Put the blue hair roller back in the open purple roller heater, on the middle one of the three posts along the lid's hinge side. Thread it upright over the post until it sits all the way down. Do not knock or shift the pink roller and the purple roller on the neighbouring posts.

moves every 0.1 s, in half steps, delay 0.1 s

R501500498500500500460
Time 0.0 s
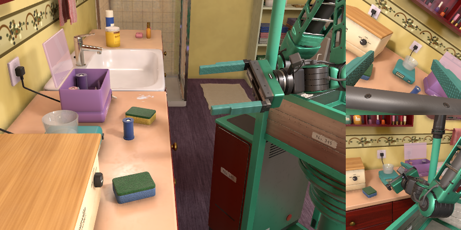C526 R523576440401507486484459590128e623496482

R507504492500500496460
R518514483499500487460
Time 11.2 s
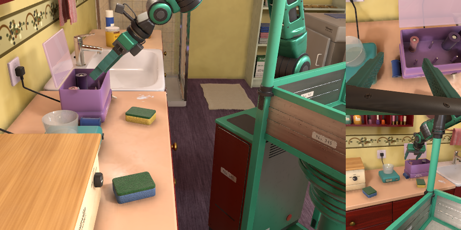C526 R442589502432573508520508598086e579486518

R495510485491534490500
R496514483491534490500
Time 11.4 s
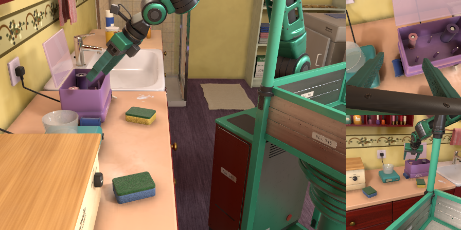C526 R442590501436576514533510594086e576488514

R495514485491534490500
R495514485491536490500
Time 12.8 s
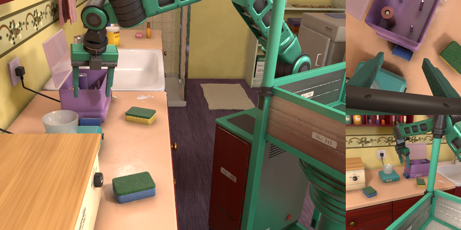C526 R439604493483594530596509528086e546511498

R498526495491532490500
R493544497492524493500
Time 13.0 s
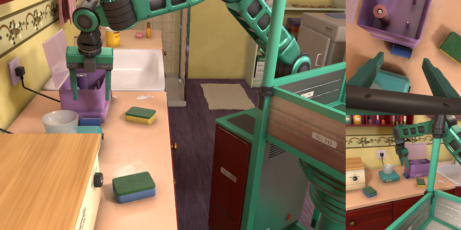C526 R438607492490595528599506515086e541515497

R487564506495516496500
R487578510497508497500
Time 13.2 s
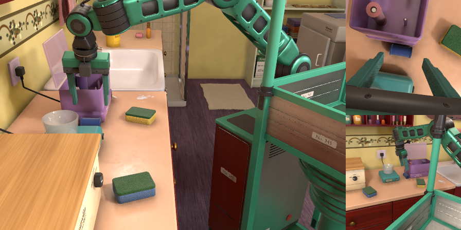C526 R437612492495596527600504507086e537519498

R488578514
R491568516
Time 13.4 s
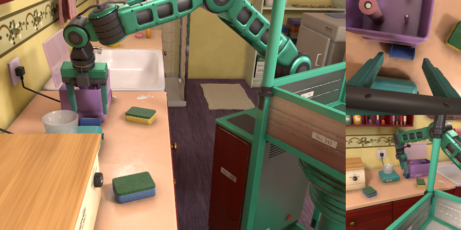C526 R436621494496596526600503504086e533523499

R495550513499500502500
R498534510
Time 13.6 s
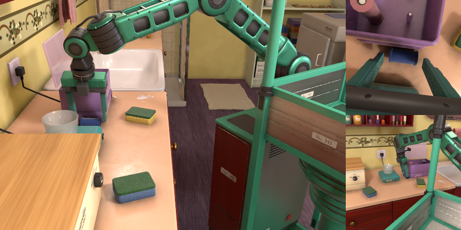C526 R435627496496597526600503504086e530526501

R500524504
R501510503
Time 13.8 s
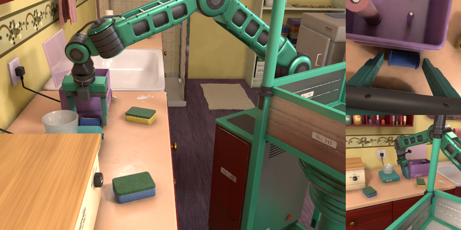C526 R435631497496597526600503504086e529526502

hold
hold
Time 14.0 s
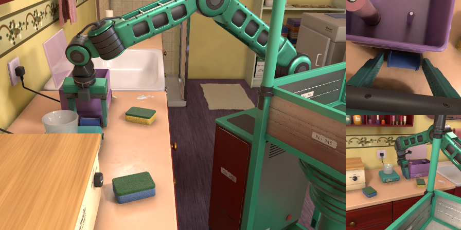C526 R435632497496597526600503504086e528527502

hold
hold
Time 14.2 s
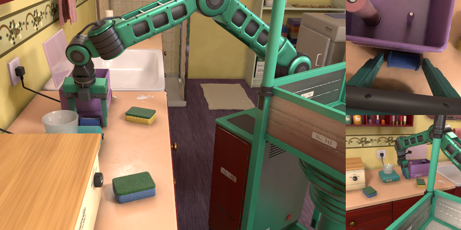C526 R435632497496597526600503504086e528526503

hold
R501498498500500500475
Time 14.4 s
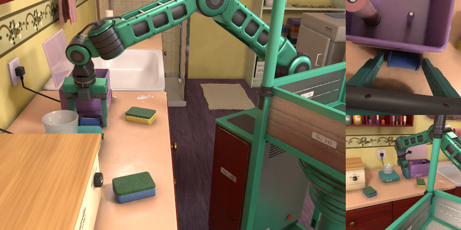C526 R435632497496597526600503504086e528526503

hold
hold
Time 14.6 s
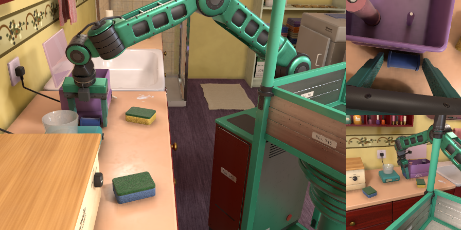C526 R435632497496597525600503504086e528526503

hold
hold
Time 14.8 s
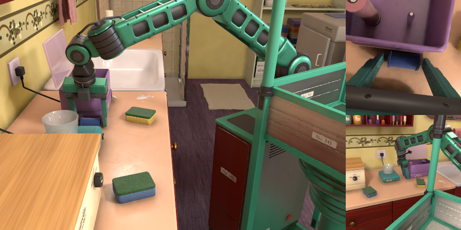C526 R435632497496597525600503504080e528526503

hold
R505492493502500501496
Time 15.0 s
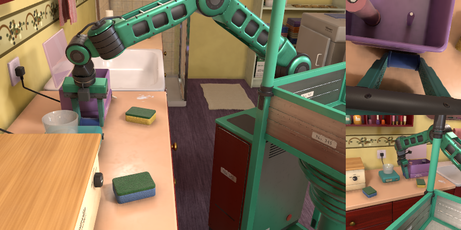C526 R435632497496597525600503504064e528526503

R508482486
R520470478500500500500
